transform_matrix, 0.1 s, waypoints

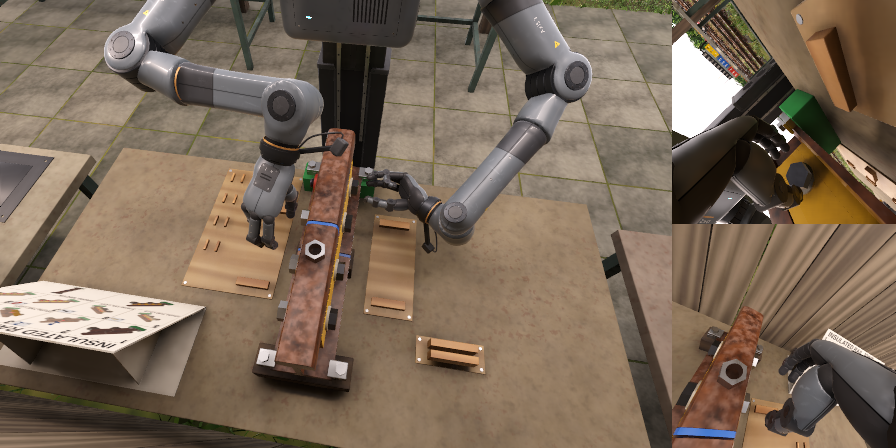R 539 -64 250, 0 1 -100, 93 -36 0, 53, tips 17 12 124, 27 82 124, 6 82 125, -13 40 67. L 328 98 114, 0 -100 0, 98 0 18, 50, tips 17 -13 124, 27 -80 125, 6 -80 125, -13 -40 67. Base. Camera 840 87 795, -51 -8 -86, -15 99 0
right matrix: 0.356 0.934 0.004 0.539 0.934 -0.356 0.006 -0.064 0.007 0.002 -1.000 0.250; gripper: 0.053; thumb: 0.017 0.012 0.124; index: 0.027 0.082 0.124; middle: 0.006 0.082 0.125; ring: -0.013 0.040 0.067
left matrix: 0.184 0.983 -0.001 0.328 0.000 -0.001 -1.000 0.098 -0.983 0.184 0.000 0.114; gripper: 0.050; thumb: 0.017 -0.013 0.124; index: 0.027 -0.080 0.125; middle: 0.006 -0.080 0.125; ring: -0.013 -0.040 0.067
base: 0.000 0.000 0.000

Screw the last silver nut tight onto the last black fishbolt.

right matrix: 0.339 0.941 0.000 0.553 0.941 -0.339 0.008 -0.018 0.008 -0.003 -1.000 0.260; middle: 0.006 0.082 0.124
left matrix: 0.184 0.983 -0.001 0.328 -0.001 -0.001 -1.000 0.099 -0.983 0.184 0.001 0.114; gripper: 0.051; ring: -0.013 -0.041 0.065
base: 0.000 0.000 0.001
